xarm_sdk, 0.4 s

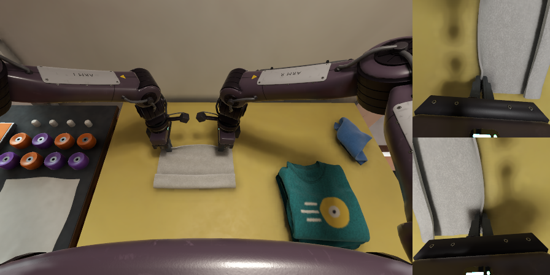R 499 -54 796, -6 10 -99, 100 -1 -6, 5. L 496 137 796, -7 -10 -99, -100 1 7, 4. Base. Head 0 56. Camera 127 0 1416, 55 0 -83, 0 -100 0
right.set_servo_cartesian([499.2, -53.9, 795.6, -176.5, -6.0, 89.0])
right.set_gripper_position(38)
left.set_servo_cartesian([496.5, 136.9, 795.6, 176.1, -5.9, -90.2])
left.set_gripper_position(32)
base.move(0.0, 0.0, 0.0)
head.move(0.0, 56.1)

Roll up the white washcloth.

right.set_servo_cartesian([495.9, -55.3, 799.0, -175.9, -5.9, 89.4])
right.set_gripper_position(46)
left.set_servo_cartesian([494.7, 137.2, 799.4, 176.1, -6.0, -89.7])
left.set_gripper_position(42)
base.move(-0.1, 0.0, 0.0)
